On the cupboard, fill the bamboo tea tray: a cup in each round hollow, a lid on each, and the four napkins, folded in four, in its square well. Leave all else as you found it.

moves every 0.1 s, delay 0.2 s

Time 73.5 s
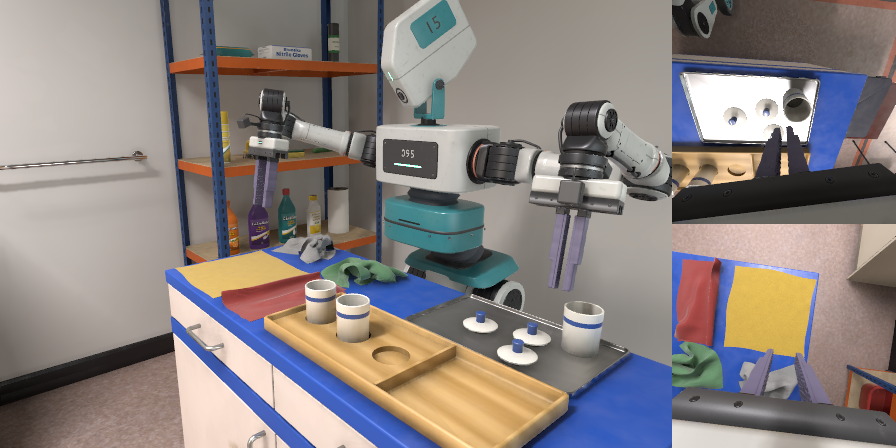C515 R453572563487599490440500580040e459524643 L591581430483597480577500436021e656544486

L510501499500487500500
L509501499500488500518
L509501498500488500500
L509501498500488500500
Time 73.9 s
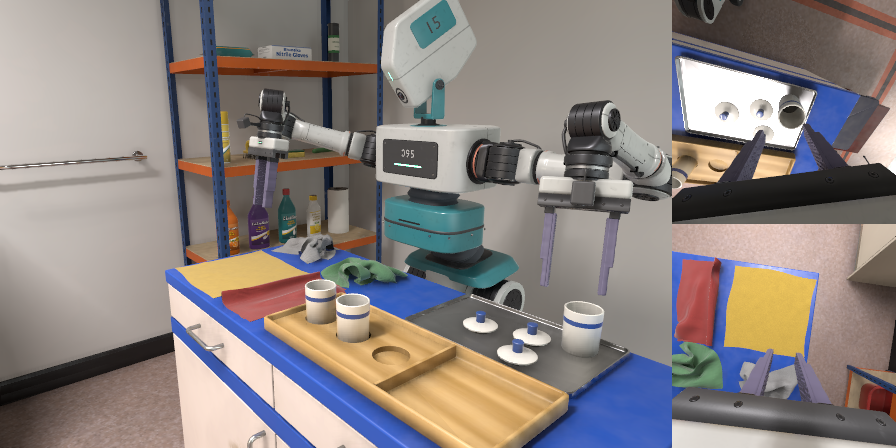C515 R453572563487599490440500580040e459524643 L595581430487596477588500452081e658545488

L508504499501489500500
L507507499500491500500
L507509498500492500500
L505511499500493500497
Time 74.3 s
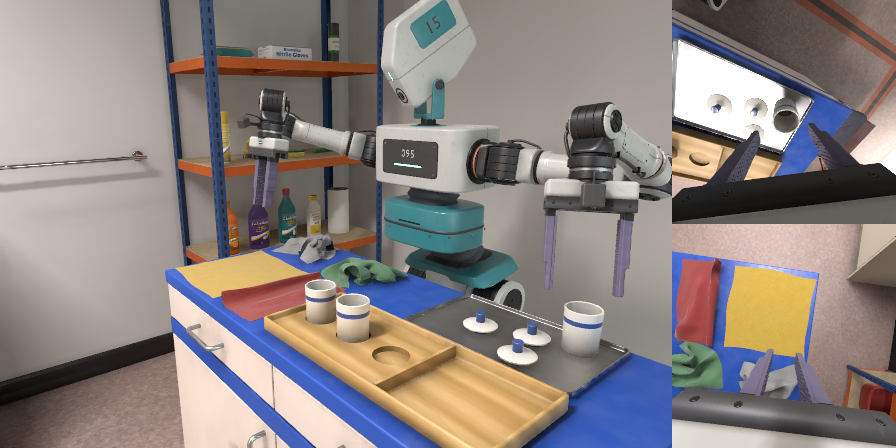C515 R453572563487599490440500580040e459524643 L599582429491597476595500468088e659545489

L502513499500496500500
L501514499500499500495
L501516499
L500517500
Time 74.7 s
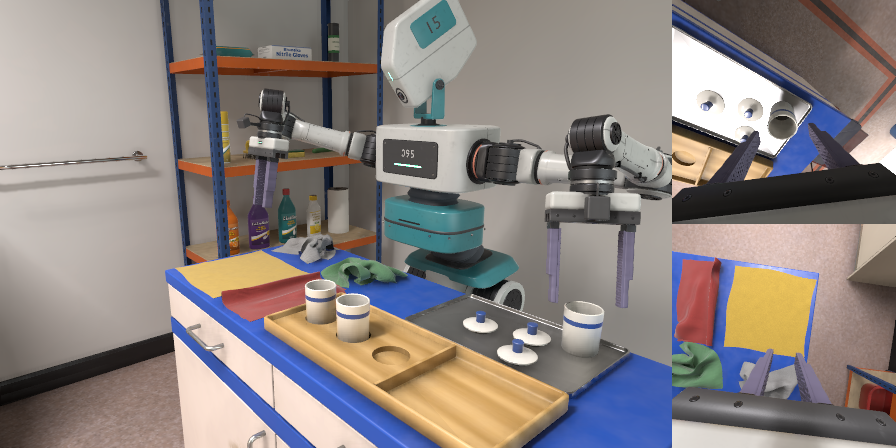C515 R453572563487599490440500580040e459524643 L601587428494597475597500476087e660545490

L499518499
L499518499
L499512500
L500504500
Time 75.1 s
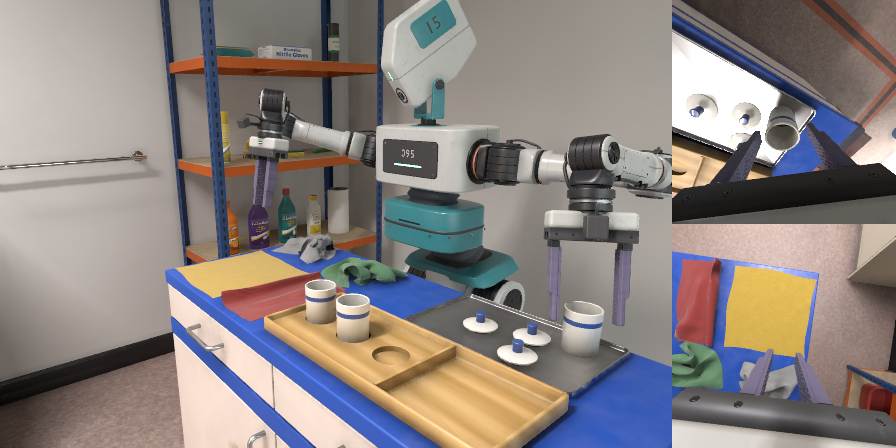C515 R453572563487599490440500580040e459524643 L600595428494597475597500476083e662545491

hold
hold
L500500500500500500495
hold
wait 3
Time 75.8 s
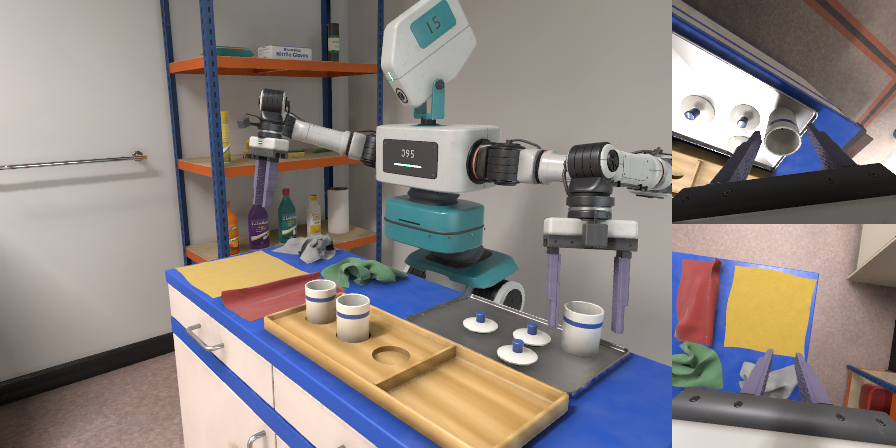C515 R453572563486599490440500580040e459524643 L600597428494597475597500476083e662545492

L500500500500500500495
hold
L500500500500500500495
hold
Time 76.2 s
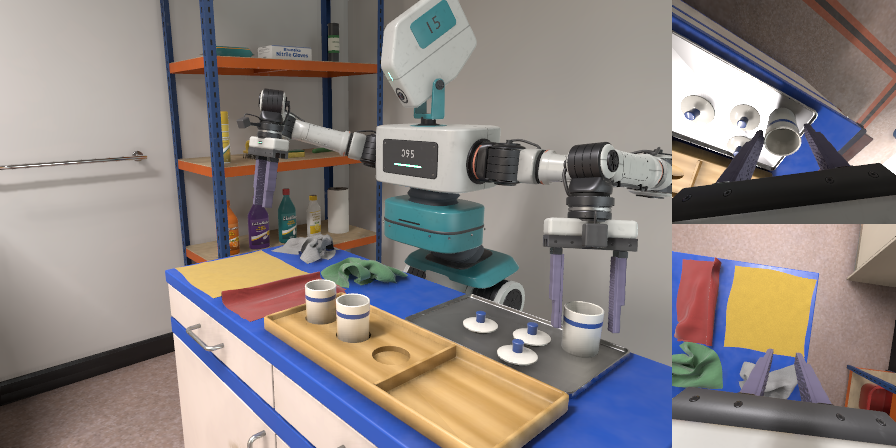C515 R453572563486599490440500580040e459524643 L600597428494597475597500476073e662545492

L500500500500500500495
hold
L500500500500500500495
hold
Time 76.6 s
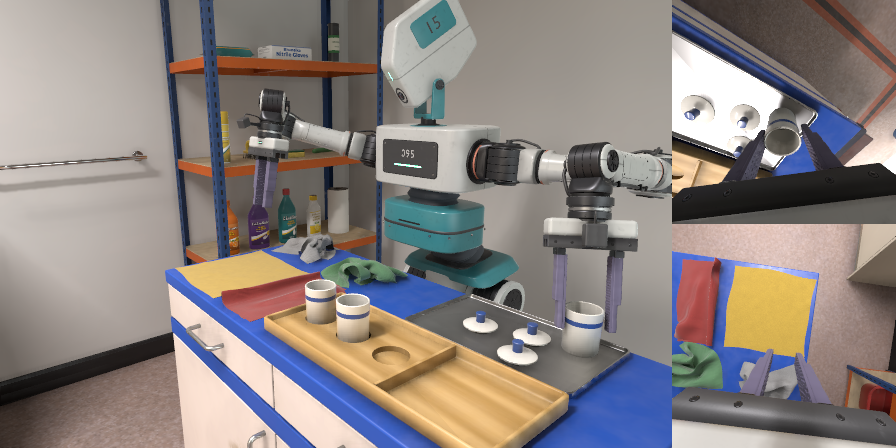C515 R453572563486599490440500580040e459524643 L600597428494597475597500476063e662545492

L500500500500500500495
hold
L500500500500500500495
hold
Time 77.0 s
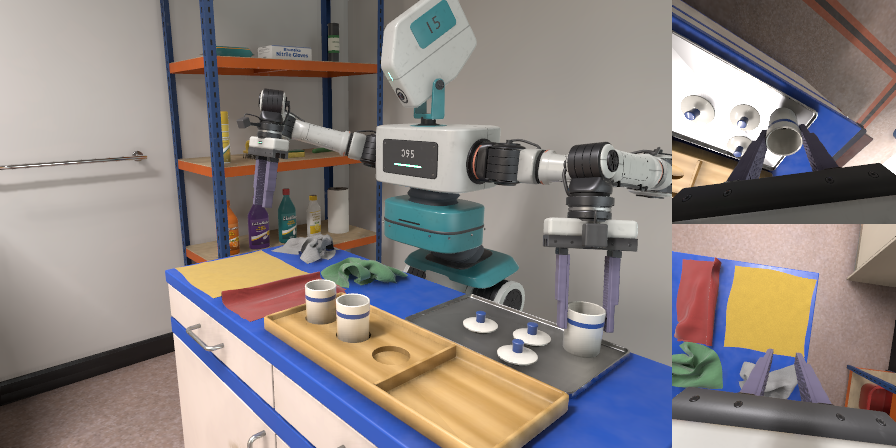C515 R453572563486599490440500580040e459524643 L600597428494597475597500476056e662545492

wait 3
L499490500
L499480500
L498477500
L498480500
L497483500
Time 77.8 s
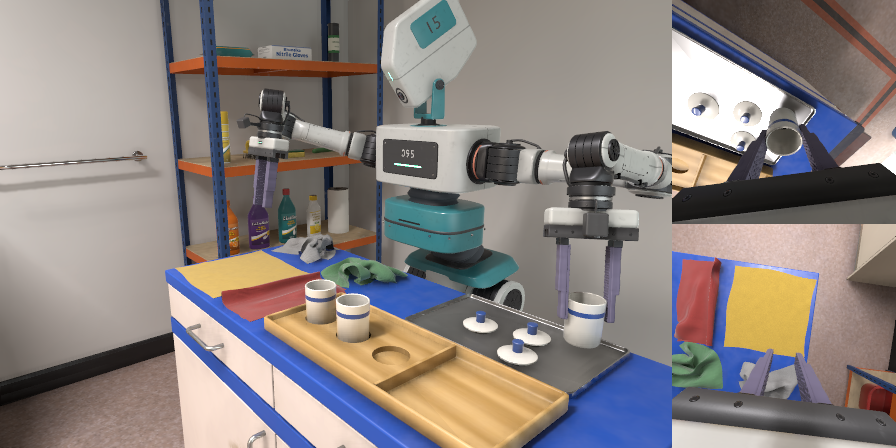C515 R453572563486599490440500580040e459524643 L600592428493597475597500476056e661545491

L495486500
L491490499
L486492498
L478493498
